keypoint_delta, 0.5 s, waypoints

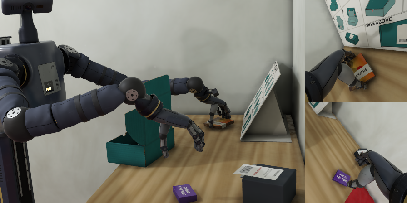R 57 372 1081, 12 99 2, 98 -12 18, 76, tips 15 1 125, 21 92 125, 4 92 125, -12 93 122, -28 94 108. L 270 487 1759, 8 99 6, -82 10 -57, 91, tips 16 9 124, 21 -97 125, 4 -96 125, -13 -95 121, -28 -92 108. Base. Camera 510, -1 21 98, 100 6 0

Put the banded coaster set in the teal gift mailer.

R500500500495500499504499501t500500500i500500500m500500500r500500500l500500500 L499435498516500511490500493t500465502i500518502m500511500r500505501l500500501 B500500500
